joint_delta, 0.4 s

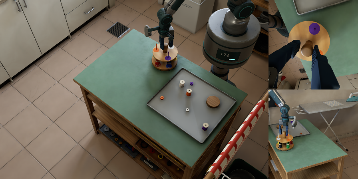R joints 59 30 114 0 35 88, 281 -421 971, 0 1 -100, 54 -84 0, 40. Torso joints 247. Base. Camera 1568 -211 2331, -55 -18 -81, -26 96 -4

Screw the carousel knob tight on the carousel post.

R500498499500504500500
